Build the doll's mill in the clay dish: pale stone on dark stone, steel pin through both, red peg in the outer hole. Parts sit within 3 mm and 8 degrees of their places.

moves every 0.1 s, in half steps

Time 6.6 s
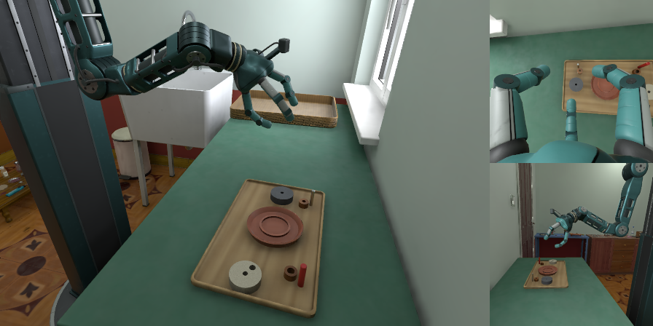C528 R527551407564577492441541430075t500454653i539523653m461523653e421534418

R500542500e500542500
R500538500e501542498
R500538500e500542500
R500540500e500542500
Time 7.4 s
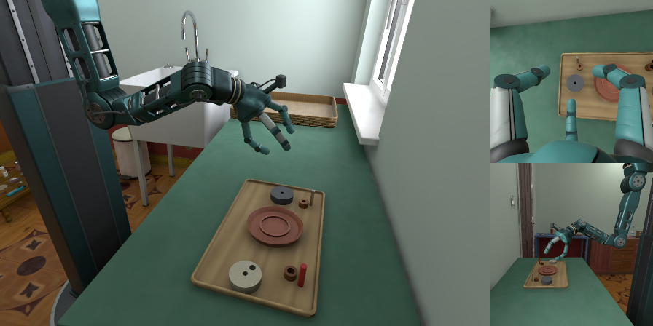C528 R527569407564577492442541430075t500454653i539523653m461523653e421552418

R500540500e500542500
R500542500e500542500
R500540500e500542500
R500534500e503542500
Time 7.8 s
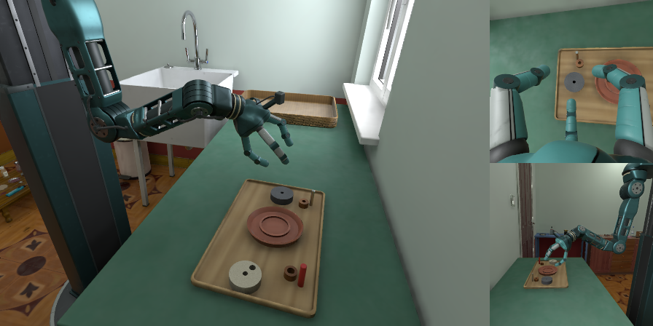C528 R527578407564577492441541430075t500454653i539523653m461523653e421562418

R500522500e504536498
R500510500
hold
hold
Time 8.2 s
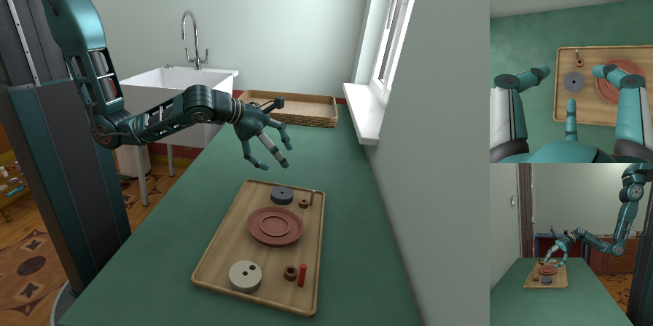C528 R527580407564577492442541430075t500454653i539523653m461523653e421566418

hold
hold
R506512499501500508500i501501500m499501500
R510526500501498518500
R513532500502498527500
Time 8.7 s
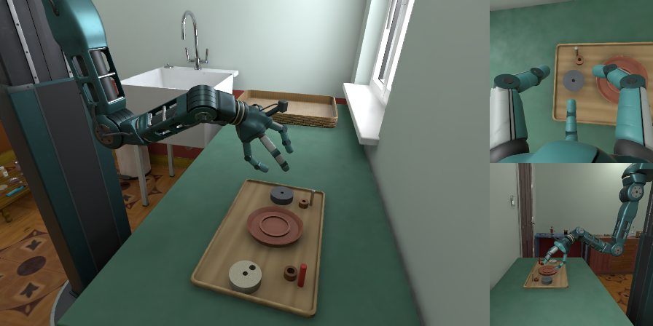C528 R528583407559581493439538430076t500454653i540523653m460523653e424566417

R513536500505498534500
R513534500505498536500
R513532500503498535500
R512532501503498535500
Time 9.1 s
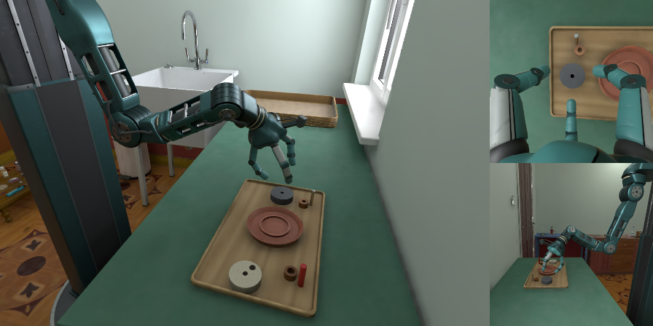C528 R530591407537593496433523430076t500454653i540523653m460523653e437562414

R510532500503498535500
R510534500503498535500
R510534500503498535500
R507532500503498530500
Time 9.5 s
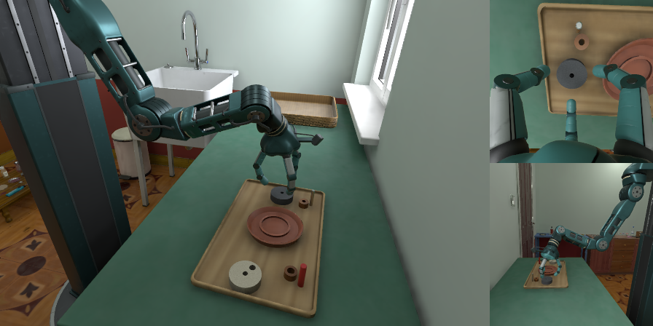C528 R532598407511599499429507429076t500454653i540523653m460523653e451556411

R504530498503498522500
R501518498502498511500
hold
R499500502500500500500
